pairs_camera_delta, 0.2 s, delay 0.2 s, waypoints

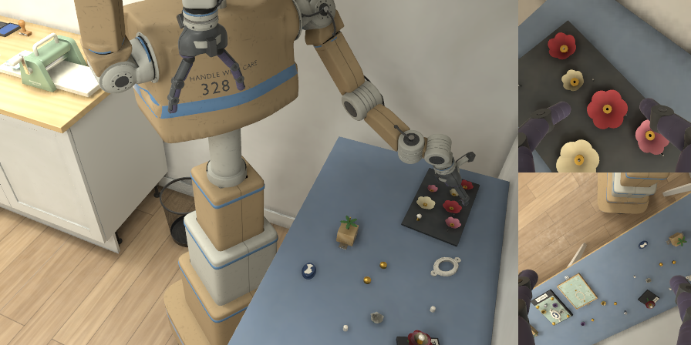R -100 -152 961, 0 73 68, 85 -35 38, 126, tips 0 -74 146, 0 74 147. L 599 59 1504, 49 51 71, 33 64 -69, 68, tips 0 43 146, 0 -42 147. Base. Camera 1148, 0 -73 -68

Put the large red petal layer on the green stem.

R: position x=-1 y=+0 z=+0 | L: position x=+1 y=+21 z=+17 rotation rx=-0.2 ry=-1.4 rz=-1.1 grip=-1 thumb thumb_x=+0 thumb_y=+0 thumb_z=+0 index index_x=+0 index_y=+0 index_z=+0 | base forward=+0 left=+0 turn_left=+0.0
